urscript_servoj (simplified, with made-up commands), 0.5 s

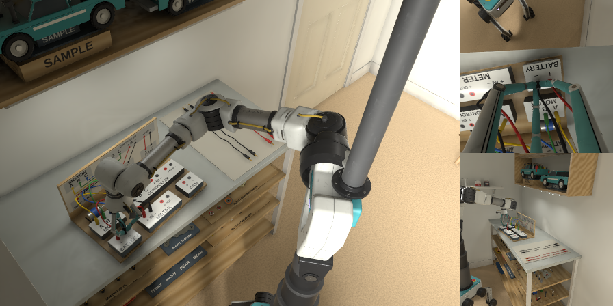R joints 73 26 -88 91 74 -85 43, 609 -66 867, 0 0 -100, 93 36 1, 4, tips 0 -5 198, 9 8 199, -8 4 198. Torso joints 416. Base. Camera 180 654 2107, 9 -67 -73, -98 -17 4
servoj([1.2813, 0.4578, -1.5323, 1.5817, 1.2942, -1.4755, 0.7590])
rq_move(249)
set_thumb([0.000, -0.005, 0.198])
set_index([0.009, 0.008, 0.199])
set_middle([-0.008, 0.004, 0.198])
set_torso([0.416])
set_base([0.000, 0.000, 0.0000])

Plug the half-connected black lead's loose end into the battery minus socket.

servoj([1.2768, 0.4498, -1.5624, 1.5601, 1.2925, -1.4487, 0.7543])
rq_move(227)
set_thumb([0.000, 0.013, 0.191])
set_index([-0.015, -0.009, 0.187])
set_middle([0.015, -0.009, 0.187])
set_torso([0.415])
set_base([0.000, 0.000, -0.0002])
